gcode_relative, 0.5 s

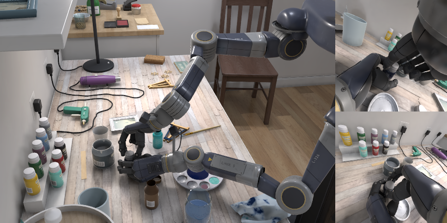R 666 -12 74, 24 24 -94, 70 -72 0, 27, tips 15 25 124, 24 68 125, 7 68 126, -10 40 66, -22 39 60. L 676 -26 34, 55 -73 -41, -82 -57 -8, 32, tips 15 -23 124, 24 -70 125, 6 -70 125, -10 -40 66, -22 -39 60. Camera 693 847 768, -14 -84 -53, -99 16 2

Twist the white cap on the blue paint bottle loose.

T1 G91 G1 X0.0 Y0.0 Z0.0 A0.0 B0.0 C0.0 S6.0
T1 M100 (thumb) 7.3 45.0 -29.0
T1 M100 (index) -3.2 -21.7 -10.7
T1 M100 (middle) -1.1 -20.4 -13.3
T1 M100 (ring) 0.1 0.0 -4.3
T1 M100 (little) 0.7 0.4 -3.4
T2 G91 G1 X0.0 Y0.0 Z0.0 A0.0 B0.0 C0.0 S17.3
T2 M100 (thumb) 0.2 -5.5 0.0
T2 M100 (index) 0.0 8.7 0.0
T2 M100 (middle) 0.0 8.6 0.4
